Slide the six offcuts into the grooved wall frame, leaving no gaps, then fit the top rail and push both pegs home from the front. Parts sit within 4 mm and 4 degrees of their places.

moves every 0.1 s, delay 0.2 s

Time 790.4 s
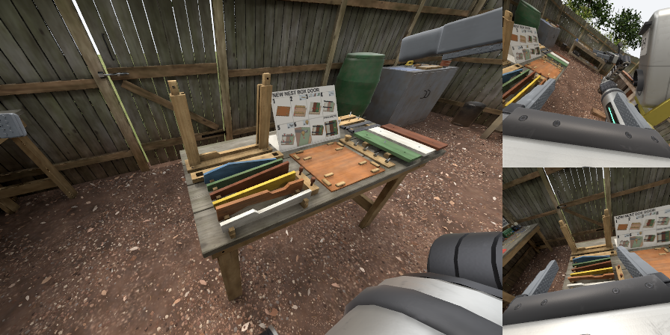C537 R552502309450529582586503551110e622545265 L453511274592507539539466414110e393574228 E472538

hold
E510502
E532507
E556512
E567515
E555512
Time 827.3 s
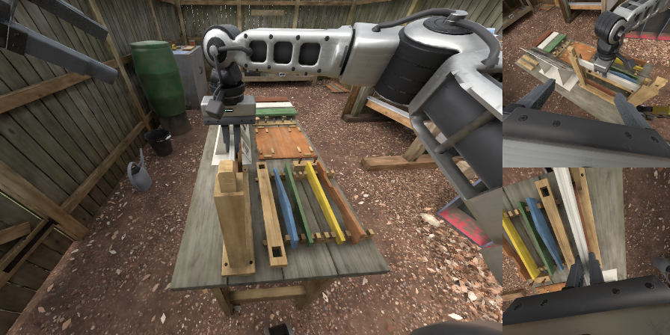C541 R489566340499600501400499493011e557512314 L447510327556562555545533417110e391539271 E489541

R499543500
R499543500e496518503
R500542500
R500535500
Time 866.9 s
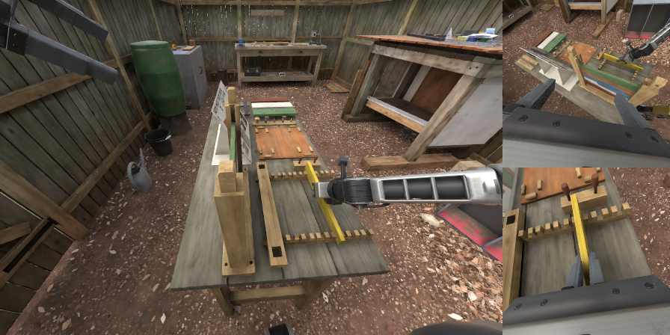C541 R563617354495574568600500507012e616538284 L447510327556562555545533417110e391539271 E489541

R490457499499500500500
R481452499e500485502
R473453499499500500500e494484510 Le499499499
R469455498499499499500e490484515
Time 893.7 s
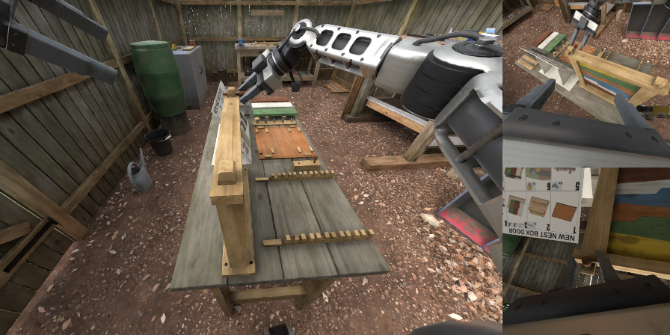C541 R493545387428566522506537407040e571517314 L447510327556562555545533417110e391538270 E489541

R513497501
R526496502502499499500
R540497503504497497500
R546508502507493492500
R545523501512488486500
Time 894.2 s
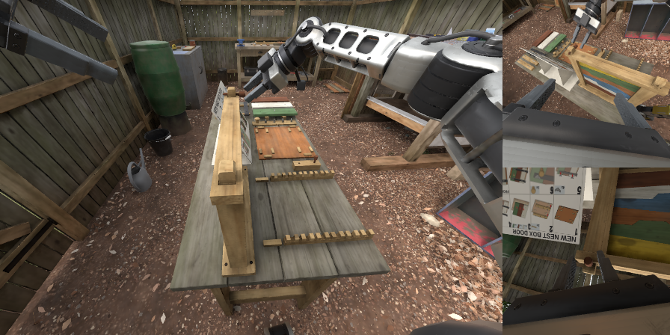C541 R499544387428566522506538408040e574516313 L447510327556562555545533417110e391538270 E489541

R542535501517484481500
R541539501519483480500
R541540501520483479500
R541541501520482479500
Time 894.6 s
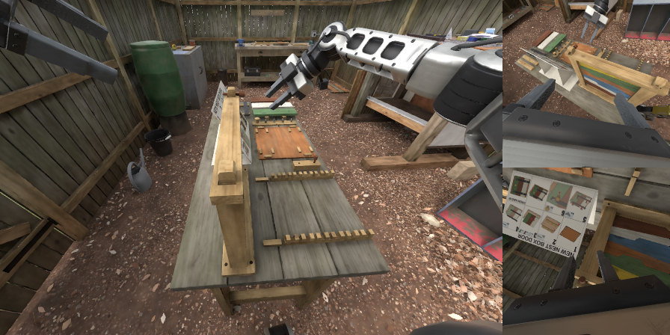C541 R518552388438575524529550418040e583518310 L447510327556562555545533417110e391538270 E489541

R541540501519482479500
R541539502519482479500
R540539502520482479500
R540539502520482479500
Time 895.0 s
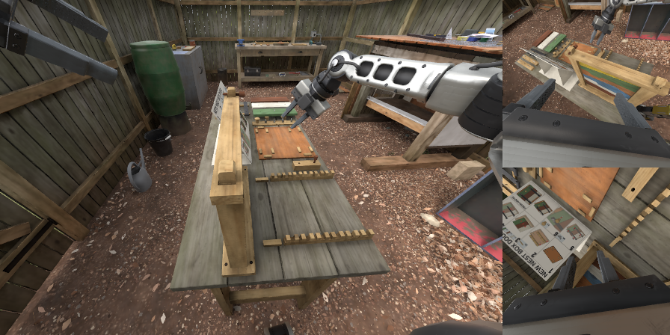C541 R536569388455583533564555447040e593522306 L447510327556562555545533417110e391538270 E489541

R540538502520483479500e519509487
R540538503520483479500e517508487
R539536503519483479500
R538535502518483480500
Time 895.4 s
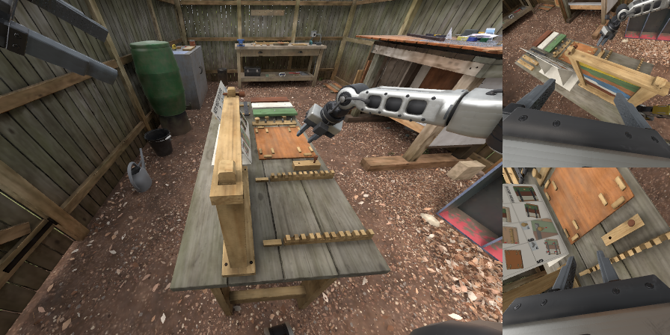C541 R555588389473582550591538487040e604528299 L447510327556562555545533417110e391538270 E489541

R533531502517485482500
R527526501514487485500
R519518501510491490500
R514512501506495494500
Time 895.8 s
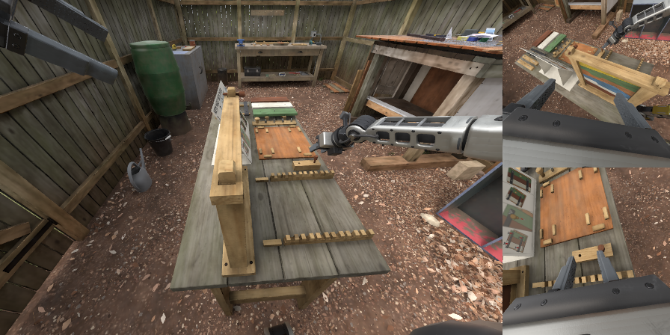C541 R570602390481574565598510517040e608533294 L447510327556562555545533417110e391538270 E489541

R507506501504497497500
hold
hold
hold
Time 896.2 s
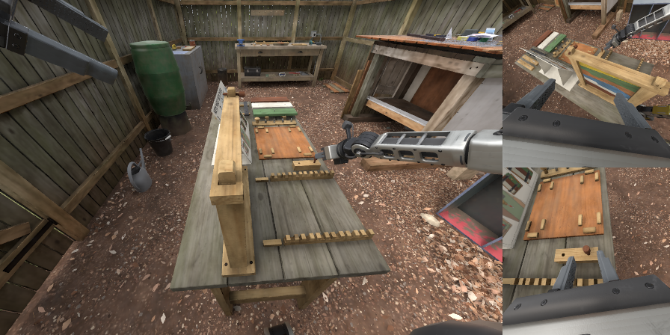C541 R575607390482570569597500525040e609535293 L447510327556562555545533417110e391538270 E489541

hold
hold
R500499501
hold
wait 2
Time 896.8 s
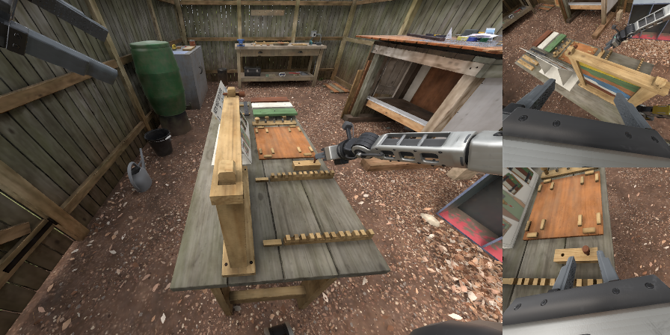C541 R575606390482569570597500525040e609535293 L447510327556562555545533417110e391538270 E489541

R499502502
R498505505
R497509510
R496513513
R496515514
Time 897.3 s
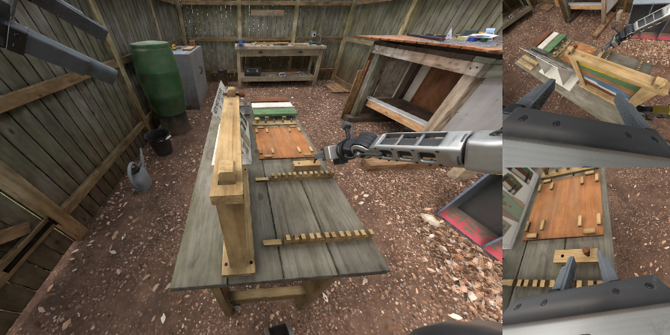C541 R575607391482569570597500525040e608535294 L447510327556562555545533417110e391538270 E489541

R496514514
R498511511
R499507507500500499460
R500503503
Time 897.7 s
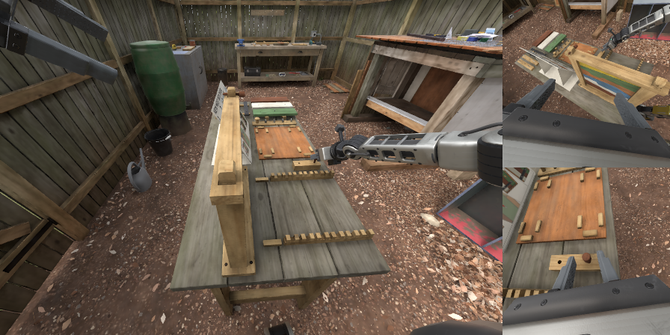C541 R573613397482569570597500525040e602538300 L447510327556562555545533417110e391538270 E489541

hold
hold
R500499500
R500494500
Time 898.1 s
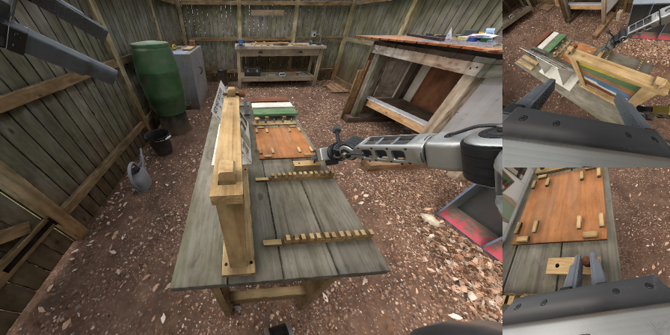C541 R573615399482570570597500525015e600540301 L447510327556562555545533417110e391538270 E489541

R500486500e503490499
R500473500e507484496
R498463497498502501500e511480492
R495461488495505503500e513479489
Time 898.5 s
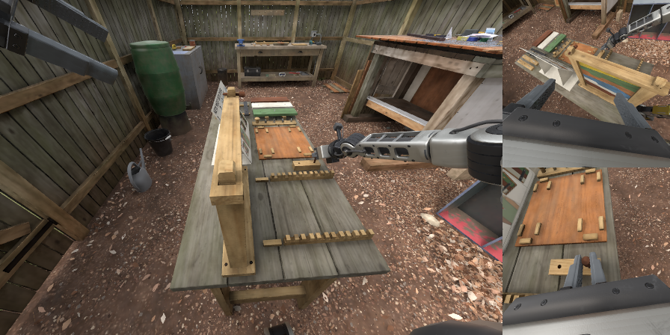C541 R573611399483570570597499525015e600538301 L447510327556562555545533417110e391539270 E489541

R491464479491508506500e514479487
R486469467486513509500
R481474457481517511500
R479476453479519511500
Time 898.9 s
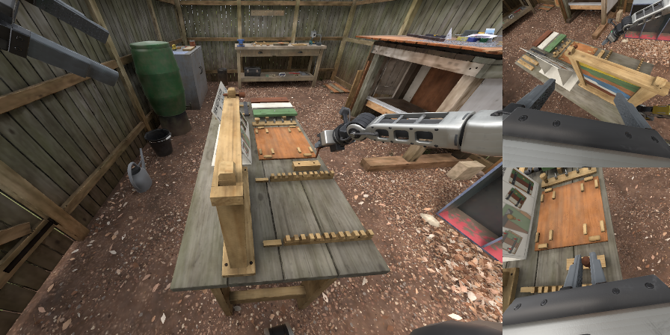C541 R570595393484575565599508515015e606529297 L447510327556562555545533417110e391539270 E489541

R479477452478520512500
R479477452479520512500
R478477451479519512500e504487492
R477476451478519512500
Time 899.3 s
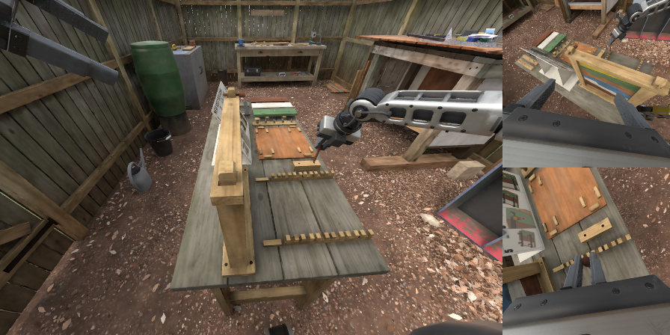C541 R561584373486588545595524482015e610523291 L447510327556562555545533417110e391539270 E489541

R477475451478520513500
R477475451478520513500
R477475451478519512500
R476474452478519512500
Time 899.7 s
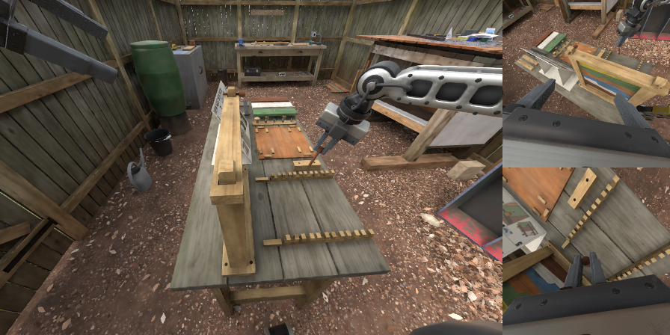C541 R552573352478595522580530448015e612518288 L447510327556562555545533417110e391538270 E489541

R476474452479520512500
R476473452479520513500
R476472452479519513500e507497488
R475473453478519513500
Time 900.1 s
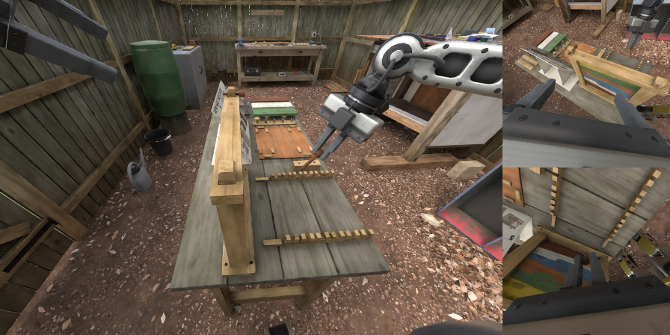C541 R542562332465594502556523420015e615517284 L447510327556562555545533417110e391538270 E489541

R475472453478520513500
R475472454479519513500
R475473457480518512500
R475478464483515510500
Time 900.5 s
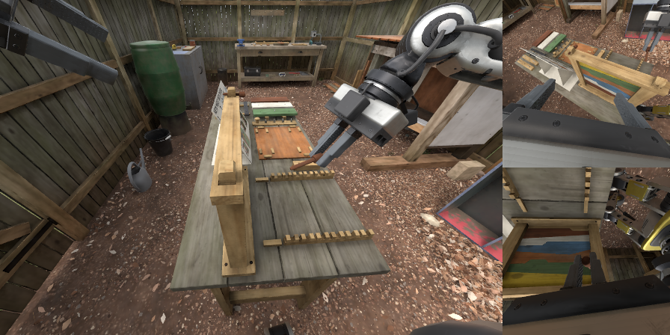C541 R532551312446584488528504404015e618517278 L447510327556562555545533417110e391539270 E489541

R475484473486512508500
R476493483491507505500
R477499491496503503500
R480502496
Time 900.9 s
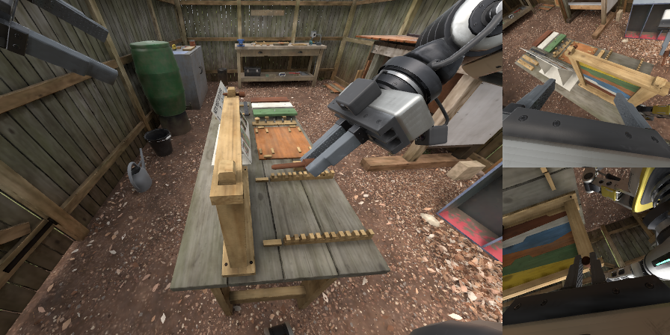C541 R521542298433572483508484402015e621518275 L447510327556562555545533417110e391539270 E489541

R484503499
R489502500
R494501500
R497501500
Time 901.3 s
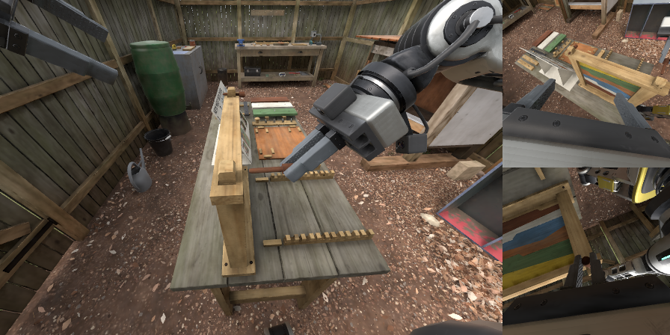C541 R513543296432571482508483402015e617515279 L447510327556562555545533417110e391538270 E489541

hold
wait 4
R501500499
hold
hold
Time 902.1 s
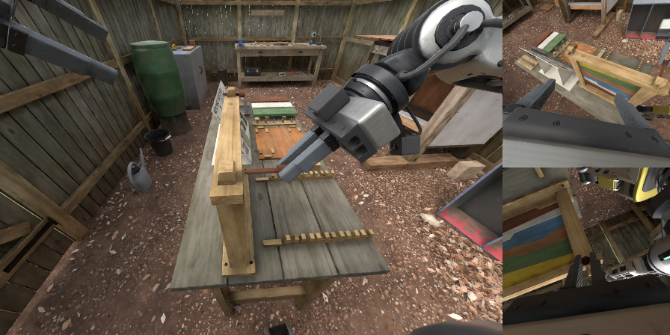C541 R512544296432571482508483402015e616514280 L447510327556562555545533417110e391538270 E489541

hold
R499500500
R498501500500501500500
R497501500
R496502499
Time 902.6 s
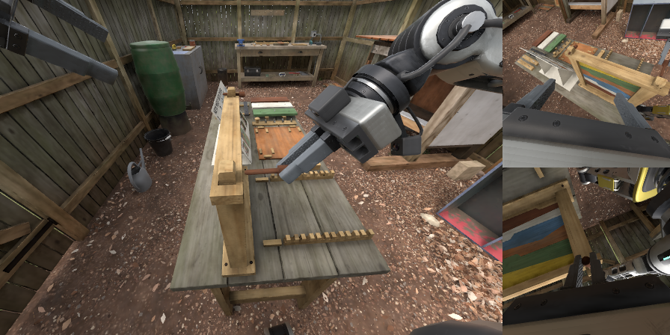C541 R512544296432571482507483402015e617515280 L447510327556562555545533417110e391539270 E489541

R494502499e498495502
R494501499500501501500e497494501
R493500500
R493500500
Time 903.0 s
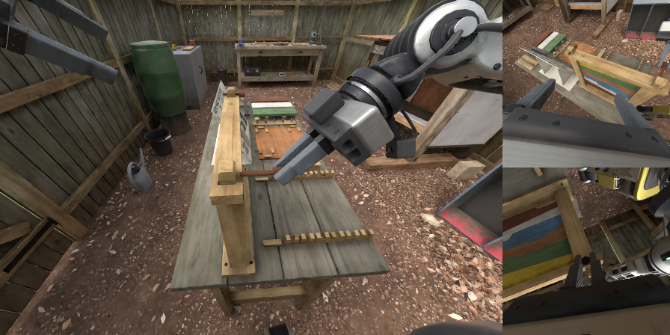C541 R510544296431571483507483402015e616513281 L447510327556562555545533417110e391538270 E489541

R491501500
R488500499
R487500499
R487500499
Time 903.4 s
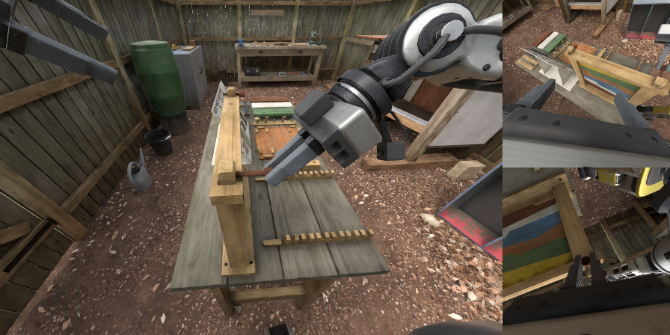C541 R507545296431570483506483402015e614511283 L447510327556562555545533417110e391538270 E489541

R487500499
R488500499
R492500499
R495500500
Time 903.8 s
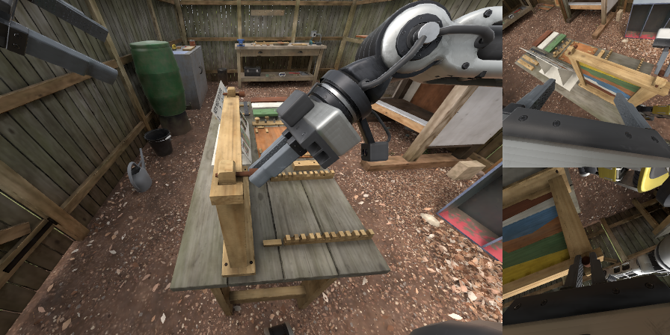C541 R501545295431570483506483402015e610508287 L447510327556562555545533417110e391538270 E489541

R498500500
hold
hold
R500500500500500500525
hold
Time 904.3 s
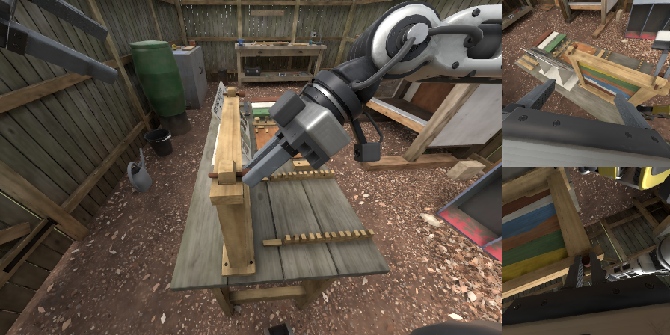C541 R499545295431570483506483402015e608506289 L447510327556562555545533417110e391538270 E489541

hold
hold
R504500500
R511498501
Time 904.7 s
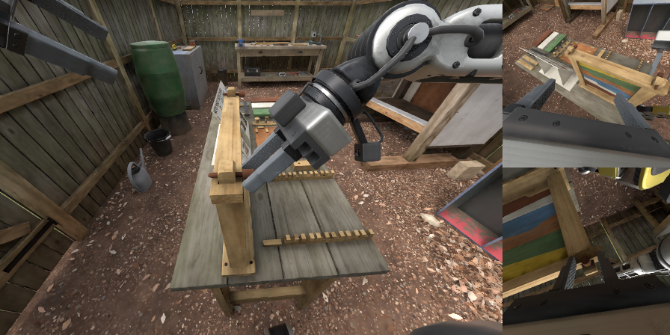C541 R499544295431570483506483402040e608506289 L447510327556562555545533417110e391538270 E489541

R522494503
R534490505
R540487511500499500540
R538486520
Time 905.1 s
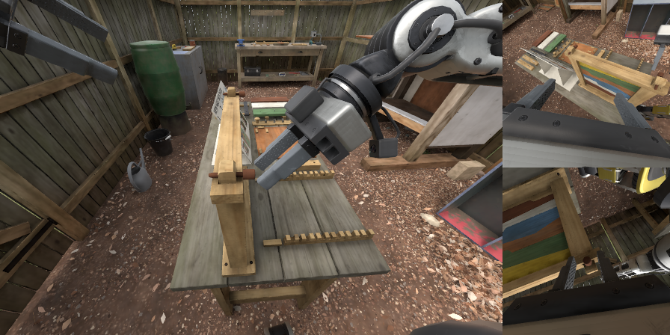C541 R506543296431570483506483402040e611509285 L447510327556562555545533417110e391538270 E489541

R533485527
R529485530
R525487528
R520489524
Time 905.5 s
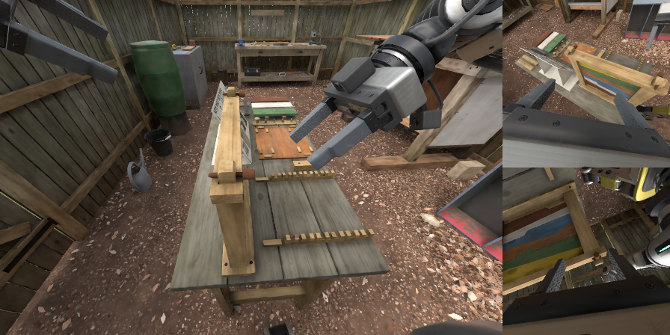C541 R522537305431570483507483402080e619516277 L447510327556562555545533417110e391538270 E489541

R514492518
R509495511
R505498506
hold
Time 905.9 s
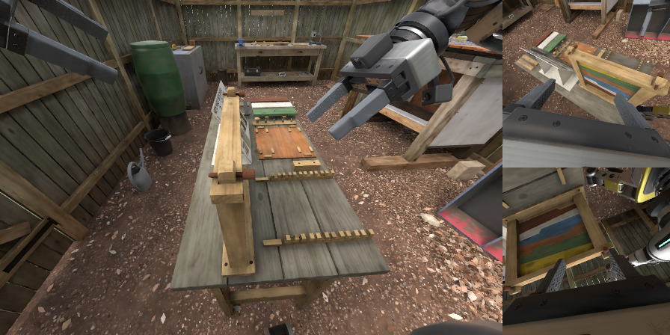C541 R530532314431570483507483402080e619516278 L447510327556562555545533417110e391538270 E489541

hold
hold
hold
hold
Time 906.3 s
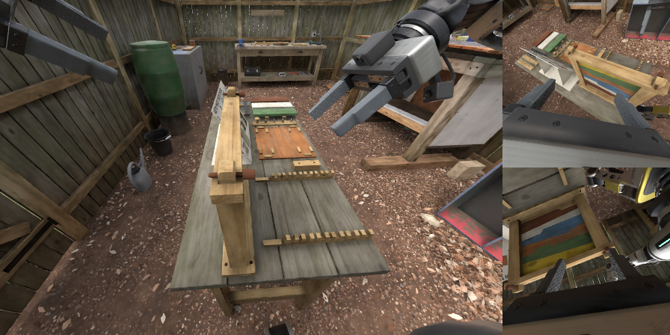C541 R530532315431570483507483402080e618516278 L447510327556562555545533417110e391538270 E489541

hold
hold
hold
hold
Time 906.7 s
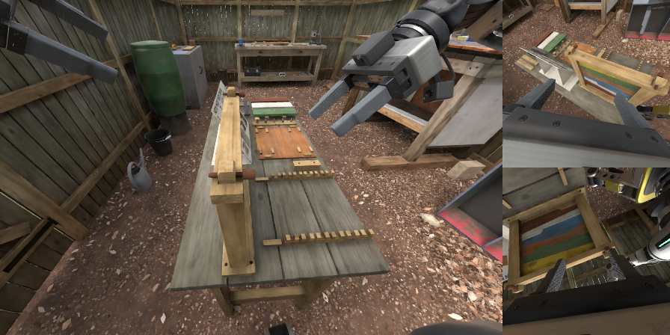C541 R530532315431570483507483402080e618516278 L447510327556562555545533417110e391538270 E489541

hold
hold
hold
hold
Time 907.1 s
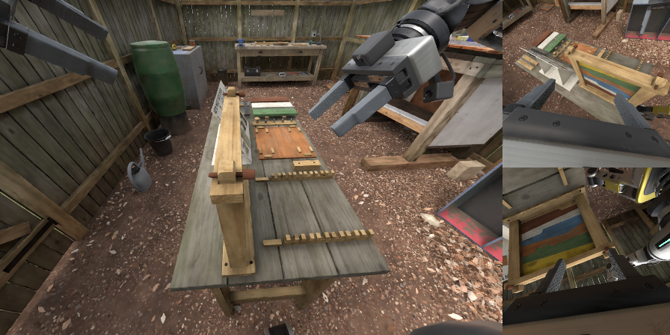C541 R530532315431570483507483402080e618516278 L447510327556562555545533417110e391538270 E489541

done
